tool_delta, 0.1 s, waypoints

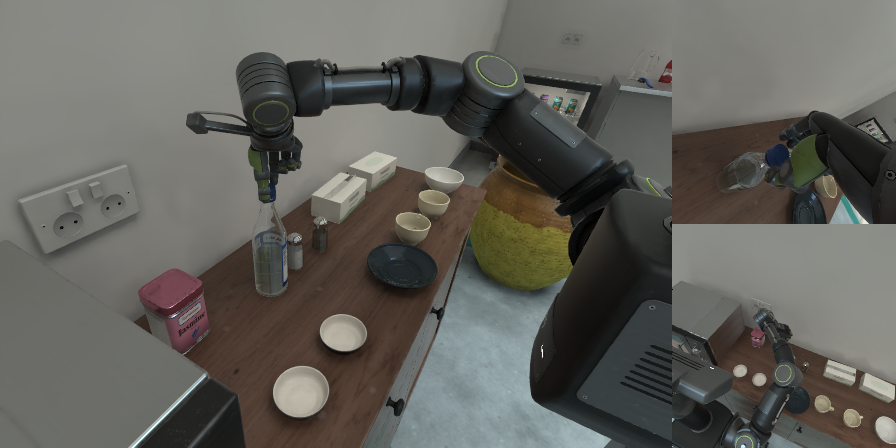R -104 286 561, -1 100 0, -6 0 100, 47, tips 16 19 114, 26 81 114, 7 82 114, -12 47 64, -26 44 58. Camera 527, 3 54 84, 100 -6 0

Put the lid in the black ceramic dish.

R500499500500500500490t500506500i500495500m500495500r500500499l500500499
